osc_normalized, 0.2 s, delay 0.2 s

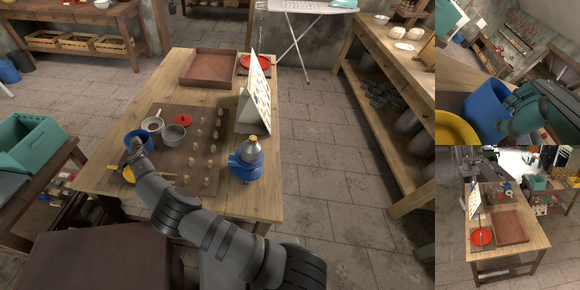R 609 436 78, 43 12 -90, 86 25 44, 16, tips 12 25 105, 18 53 106, 4 53 105. Base. Head -6 49. Camera 18 152 740, 66 -7 -75, -10 -99 0

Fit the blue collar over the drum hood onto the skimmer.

[0.000, 0.000, 0.000, 0.000, 0.000, 0.000, 0.91, 0.000, 0.019, 0.000, 0.000, -0.019, 0.000, 0.000, -0.016, 0.000, 0.000, 0.000, 0.000, 0.000, 0.000]
